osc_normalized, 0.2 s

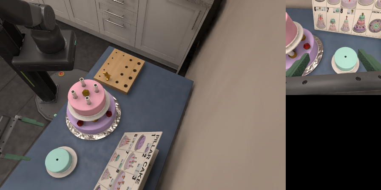R 119 -581 212, 78 -15 -60, -22 -98 -3, 110. Base. Camera 427 -753 869, 14 46 -88, 99 -9 11

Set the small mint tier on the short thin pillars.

[-0.119, -0.105, -0.232, -0.053, -0.119, 0.041, -0.99, 0.000, 0.000, 0.000]
